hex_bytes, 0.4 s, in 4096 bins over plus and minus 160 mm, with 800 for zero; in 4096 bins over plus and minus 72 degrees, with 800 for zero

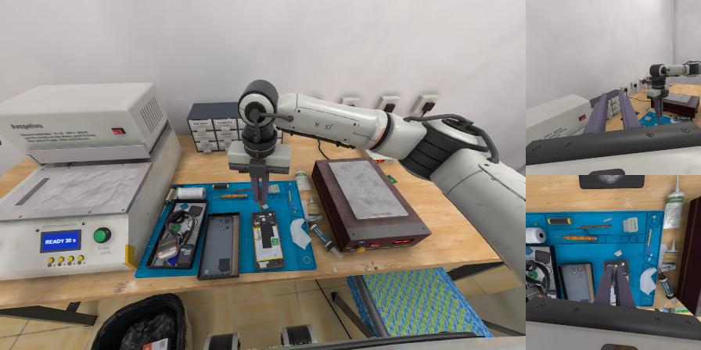R -6 386 291, 0 100 0, 99 0 -12, 9. L -370 126 195, 62 -1 79, 79 0 -62, 24. Base. Head -5 46. Camera 481, 0 72 70, 100 0 0

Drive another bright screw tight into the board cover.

80080D803806803258FFF800800800800800800CFF800800800800800
